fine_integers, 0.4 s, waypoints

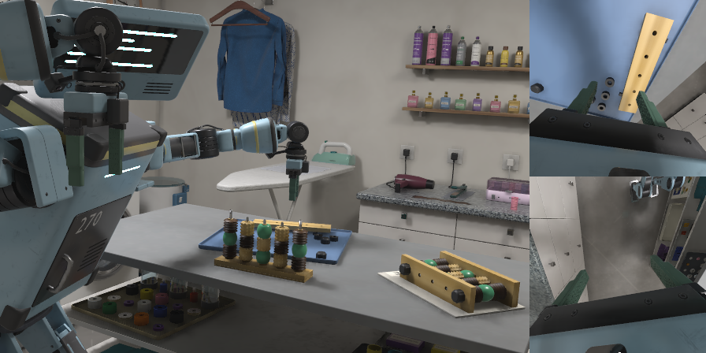R 308 -379 1193, 0 0 -100, 0 100 0, 110. L 430 702 980, 0 -1 -100, -7 100 -1, 70. Base. Camera 754 -1200 1338, -21 96 -15, 97 22 4
30767,-37931,119319,2,-31407,-16,11000,42999,70226,98019,-1074,31367,-185,7015,0,0,0

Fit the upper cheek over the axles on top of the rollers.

30762,-37919,119334,1,-31402,-13,11000,41847,75934,96495,-1270,31330,-47,7015,21,-7,0
